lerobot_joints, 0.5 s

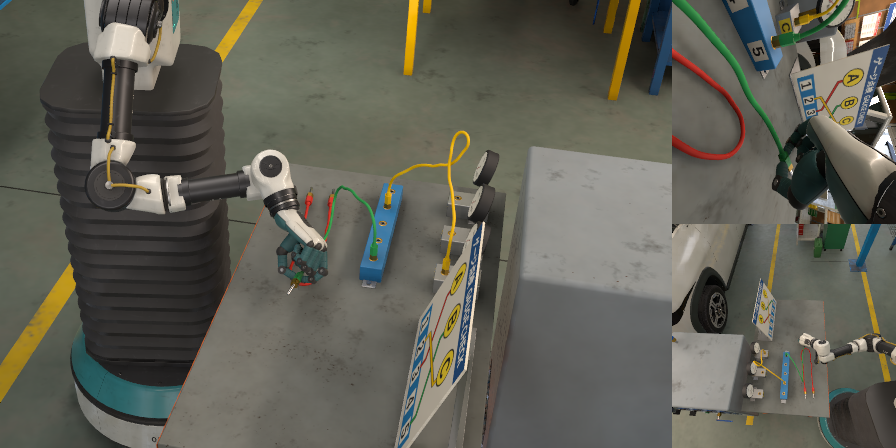R joints -10 40 109 -12 -79 22, 362 -531 48, -22 -61 -76, 94 -34 0, 3, tips 18 33 107, 18 58 108, 7 45 62, -10 43 56, -22 42 51. Torso joints 352. Base. Camera 412 -1885 1214, 1 80 -60, 100 1 3
{"j1.pos": -9.7, "j2.pos": 39.5, "j3.pos": 109.3, "j4.pos": -11.9, "j5.pos": -78.6, "j6.pos": 21.8, "grip.pos": 3, "thumb_x.pos": 17.8, "thumb_y.pos": 33.2, "thumb_z.pos": 106.6, "index_x.pos": 18.3, "index_y.pos": 58.1, "index_z.pos": 107.7, "middle_x.pos": 6.8, "middle_y.pos": 45.1, "middle_z.pos": 62.4, "ring_x.pos": -10.0, "ring_y.pos": 43.3, "ring_z.pos": 55.7, "little_x.pos": -21.9, "little_y.pos": 42.1, "little_z.pos": 51.0, "t1.pos": 352.2, "forward.pos": 0.0, "left.pos": 0.0, "turn_left.pos": 0.0}

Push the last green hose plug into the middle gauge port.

{"j1.pos": -14.0, "j2.pos": 43.3, "j3.pos": 112.7, "j4.pos": -12.4, "j5.pos": -76.2, "j6.pos": 36.3, "grip.pos": 0, "thumb_x.pos": 18.0, "thumb_y.pos": 41.6, "thumb_z.pos": 102.0, "index_x.pos": 19.3, "index_y.pos": 50.1, "index_z.pos": 103.0, "middle_x.pos": 6.8, "middle_y.pos": 44.3, "middle_z.pos": 63.0, "ring_x.pos": -10.1, "ring_y.pos": 43.7, "ring_z.pos": 55.4, "little_x.pos": -21.4, "little_y.pos": 41.7, "little_z.pos": 51.1, "t1.pos": 352.3, "forward.pos": 0.1, "left.pos": 0.0, "turn_left.pos": 0.0}
